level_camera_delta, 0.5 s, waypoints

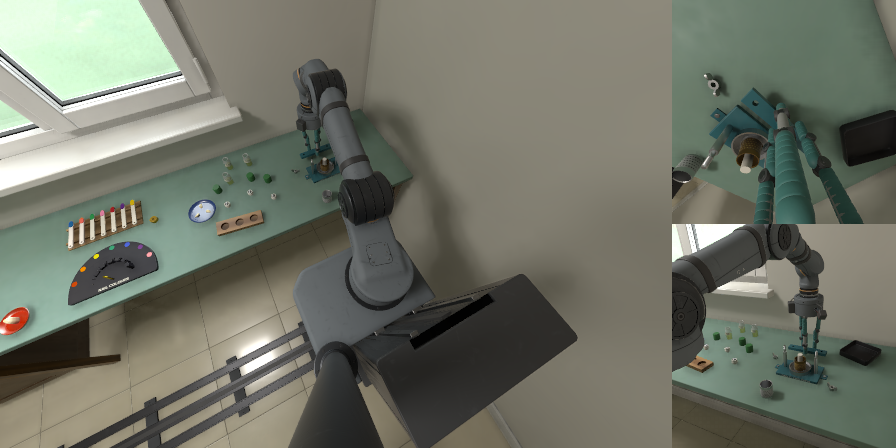R -94 751 736, 1 100 -3, -44 3 90, 36. Base. Camera 800, 0 90 44, 100 0 0

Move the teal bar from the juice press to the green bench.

R496535508502500501491 B500501500
